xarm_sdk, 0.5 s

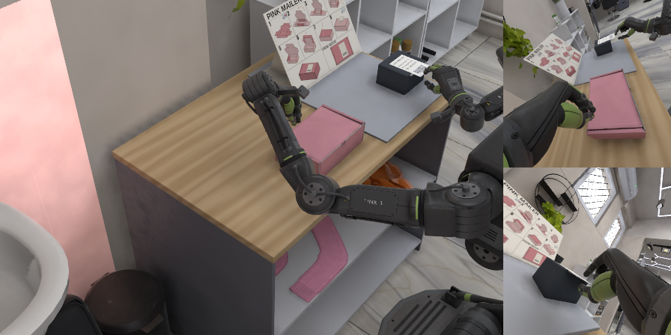R 471 -366 86, 79 -40 -45, 40 -21 89, 8, tips 15 30 124, 15 63 126, 6 44 74, -10 40 66, -22 39 60. L 574 149 155, -14 -20 -97, -40 91 -13, 0, tips 15 -42 124, 24 -50 125, 6 -50 125, -10 -40 61, -21 -40 56. Base. Camera -291 1198 1175, 53 -54 -66, -72 -69 -1
right.set_servo_cartesian([470.8, -365.7, 86.4, 117.0, -0.5, 62.8])
right.set_gripper_position(73)
right.move_thumb(15.1, 30.2, 124.1)
right.move_index(15.3, 63.1, 125.6)
right.move_middle(6.2, 43.8, 74.4)
right.move_ring(-9.9, 40.0, 66.1)
right.move_little(-21.6, 39.1, 59.8)
left.set_servo_cartesian([573.7, 149.2, 155.2, -172.4, -11.7, -157.5])
left.set_gripper_position(0)
left.move_thumb(15.0, -41.6, 124.3)
left.move_index(24.1, -50.0, 125.1)
left.move_middle(6.5, -50.0, 125.2)
left.move_ring(-9.6, -40.4, 61.3)
left.move_little(-21.0, -39.7, 55.6)
base.move(0.0, 0.0, 0.0)

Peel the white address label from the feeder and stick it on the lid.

right.set_servo_cartesian([504.0, -385.8, 87.2, 117.0, -0.5, 62.8])
right.set_gripper_position(74)
right.move_thumb(15.1, 30.1, 124.1)
right.move_index(15.4, 63.3, 125.6)
right.move_middle(6.1, 43.8, 74.2)
right.move_ring(-9.9, 40.5, 66.0)
right.move_little(-20.9, 39.1, 59.6)
left.set_servo_cartesian([573.5, 148.9, 155.5, -172.4, -11.7, -157.5])
left.move_thumb(15.0, -45.8, 123.0)
left.move_index(23.1, -47.3, 124.0)
left.move_middle(6.2, -48.0, 124.2)
left.move_ring(-9.6, -41.4, 60.7)
left.move_little(-20.9, -40.6, 55.0)
base.move(-0.1, 0.1, 0.0)
